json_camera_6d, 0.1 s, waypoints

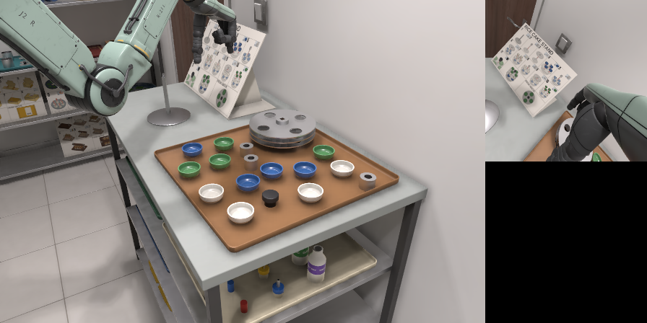R -77 -305 1099, 2 85 53, 69 -39 60, 72, tips 20 -8 149, 20 115 150, 8 53 90, -13 48 80. Base. Camera 562, -3 -86 -51
{"arm": {"position": [-0.077, -0.305, 1.099], "rotation": [-0.719, -0.354, 0.598, 0.695, -0.389, 0.605], "gripper": 0.072, "thumb": [0.020, -0.008, 0.149], "index": [0.020, 0.115, 0.150], "middle": [0.008, 0.053, 0.090], "ring": [-0.013, 0.048, 0.080]}, "base": [0.000, 0.000, 0.000]}

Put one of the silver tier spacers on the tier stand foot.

{"arm": {"position": [-0.054, -0.249, 1.077], "rotation": [-0.705, -0.431, 0.563, 0.708, -0.390, 0.588], "gripper": 0.054, "thumb": [0.020, 0.007, 0.149], "index": [0.020, 0.102, 0.150], "middle": [0.008, 0.052, 0.090], "ring": [-0.013, 0.048, 0.079]}, "base": [0.000, 0.000, 0.000]}
